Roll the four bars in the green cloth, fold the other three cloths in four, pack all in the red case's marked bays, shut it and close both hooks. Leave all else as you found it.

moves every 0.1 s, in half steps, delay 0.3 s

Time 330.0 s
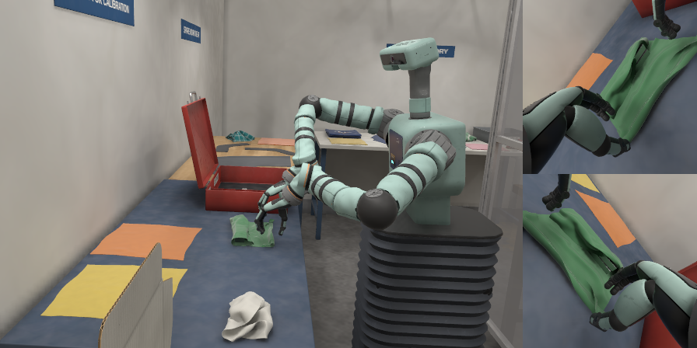C514 R514626626496600499401496486041t512513604i518566605m503566605e548542692 L512625581497600501598503480041t512488605i518434605m503434606e570583509

R506520489500492500500t500502500i500498500m500498500 L507522501500510500500i500502500m500502500
R504518490499492498500t500503500i500498500 L505520502501508502500t501495499i500502500
R505514491499492498500t500499500 L505516502501506502500t500499500i500501500
R505506496 L505508502
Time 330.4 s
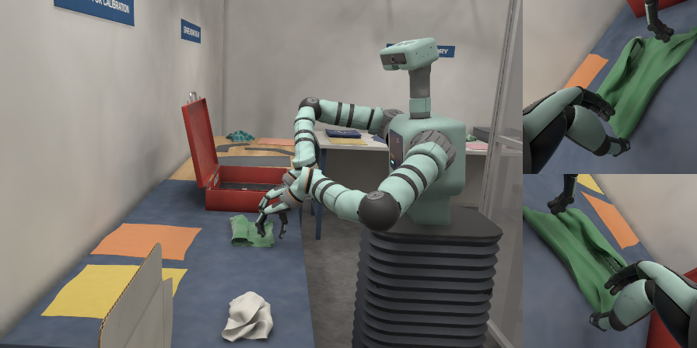C514 R514628624496600499402496482039t513514604i518566605m503565605e548544691 L513628581497600501597503476039t512486605i518435605m503435606e572585509

Rt500499500
R501498502
hold
hold
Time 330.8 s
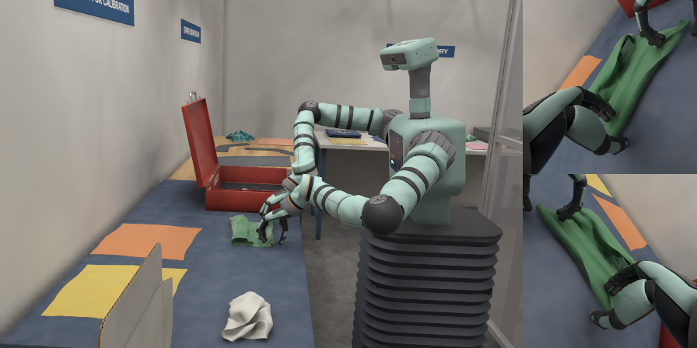C514 R515632622497600499403497477036t513515604i518564605m503564605e547547690 L513632581496600501596504471035t513484604i518436605m503436605e573587508

R503500501 L501498502
R503502501 L503502501
R503502501 L503502501
R503502503 L501502502
hold
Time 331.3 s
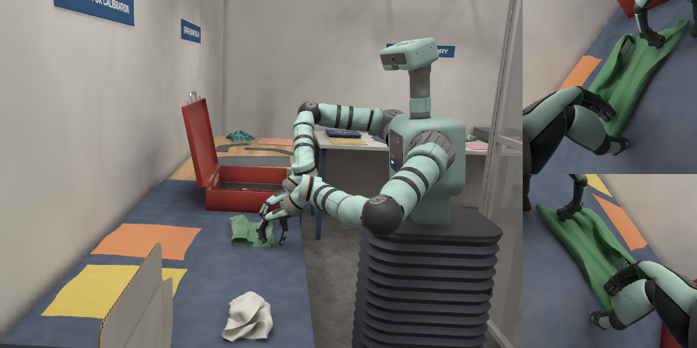C514 R515633622497600499403497477036t513515604i518564605m503564605e547548690 L513632581496600501596504471036t512485605i518436605m503436605e573587508

L503498501
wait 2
Rt500502500i500498500m500498500 Lt500498500i500502500m500502500
R505498502t500504500 L504498500t500495499
Rt500502500m500498500 L506498500t501491498i500505499m500503499
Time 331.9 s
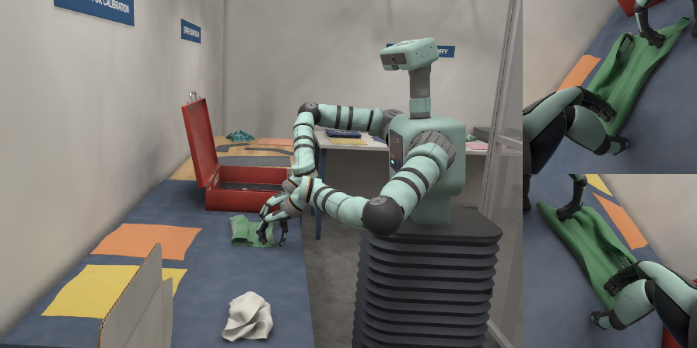C514 R515633622497600499403497477036t513515604i518564605m503564605e547548690 L513633581496600501596504471036t512485605i518436605m503436605e574587508

R505498502t500502500i500499500 L506498500m500503499
R505498502t500506499i500496499m500498499 L507496501t501491498i500505499m500504499
R505498502t501507499i500495499m500497499 Lt500497500i500502500m500502500
R505498502t501509498i500494499m500496499 L505496502t499502502i500502501m500503501
R508498503t500504499i500497500 L506498500t499505502i500497501m500499501
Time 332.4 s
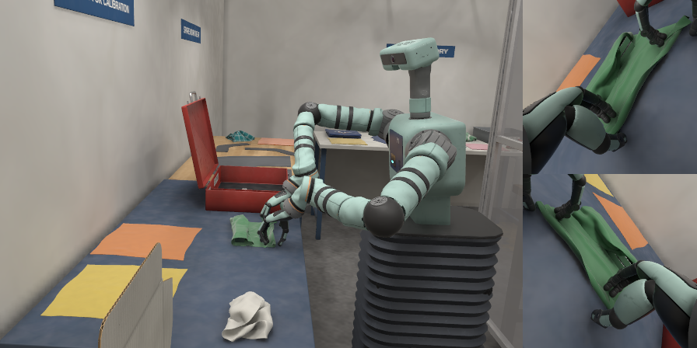C514 R515633622497600499403497477032t513517604i518562605m503562605e547548690 L514633581496600501596504471025t513478603i518441604m503439605e574587508

Rt500505499i500496500m500497500 L506498500t500498500i500501500m500502500
R505496502t499499502i500499501m500497501 L506496500t500497500i500503500m500504500
R505496502i500498501m500497501 Lm500505500
R505498502t499499502i500497501m500496501 L504498500t500497500i500503500m500505500
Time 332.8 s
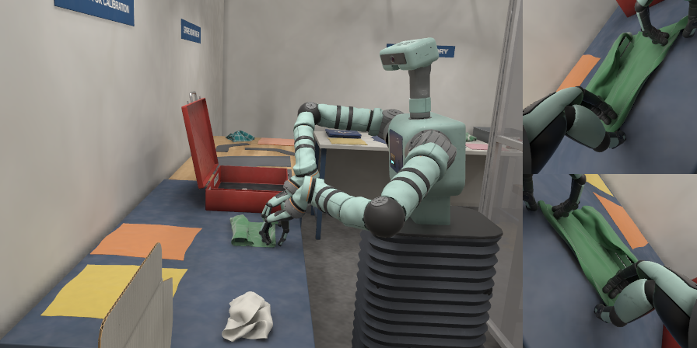C514 R516634622497600499403497477019t513525603i518556604m503558604e547548690 L515633581496600501596504471022t513477604i518443605m503442605e575587508

R505498502i500498500m500498500 L507498501i500504500m500504500
R508498503t500504499i500497499m500498499 L507496501t500497500m500505500
R508500503t501509498i500494498m500496499 L504496500i500504500
Rt501507498m500497499 L504498500t499500500i500501500m500501500
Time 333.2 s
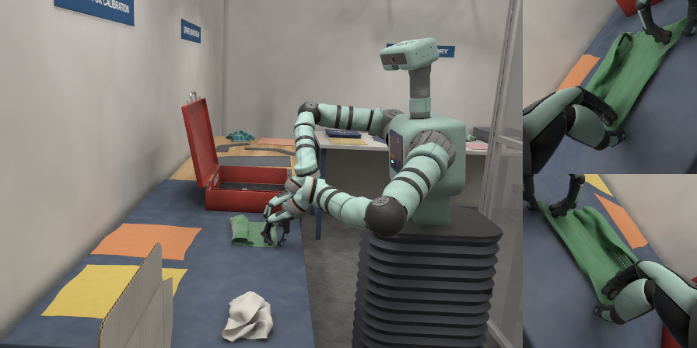C514 R517633622497600499403497477016t513526604i518554605m503555605e547548690 L515633580496600501596504471016t513474604i518445605m503446605e575587507

R505498502t501508498i500495499m500497499 L506498500t500495499i500503499m500502499
R505498502t500502499i500499500m500499500 L506498500t500491497i500505498m500503498
R506498504t500504499i499497500m500498500 L506496500t501490497i500506498
R508498503t500503499m500498500 Lm500503499
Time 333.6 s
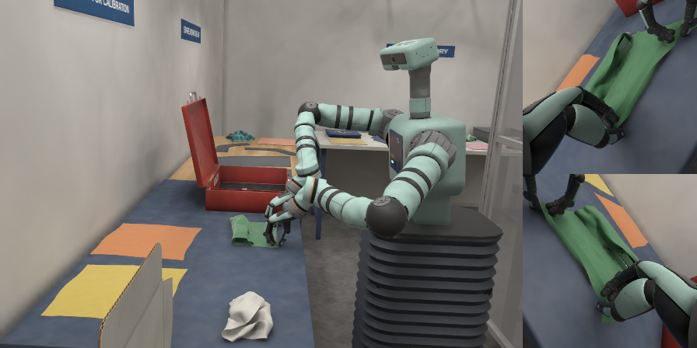C514 R518634622497600499403497477005t513532603i518549604m503551605e547548690 L516633580496600501596504471009t513471604i518449605m503450605e575587507

Ri500497499m500497499 L504498500t500496499
Rt500503499i500497499m500497499
Rt499495503i501501502m500499501
Rt499497502i500499501m500497501
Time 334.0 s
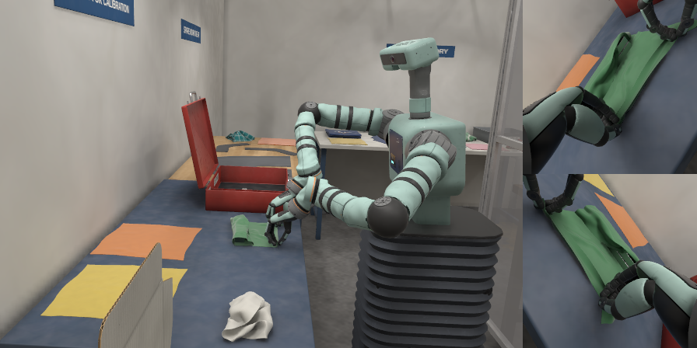C514 R519634623497600499403497477000t514536602i517546604m503550605e547548690 L517633580496600502596504471000t514465602i518452604m503452604e576587506

Rt499499502i500498501m500497501 Lt500496498
Rt500503501i500496500m500495500 Li500504499
Ri500496500m500495500
Rt500505500i500495499m500494500
